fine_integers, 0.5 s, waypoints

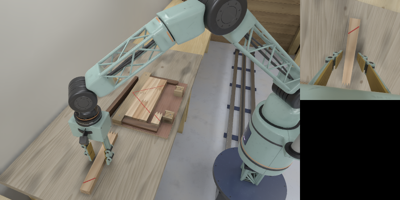R 774 552 39, 0 0 -100, 100 10 0, 65. Base. Camera 412 946 786, 25 -71 -66, -94 -34 0
77447,55236,3856,-21085,-23272,-3,6500,0,0,0

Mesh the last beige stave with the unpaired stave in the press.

77443,55238,3810,-21090,-23278,-20,1485,9,-13,0
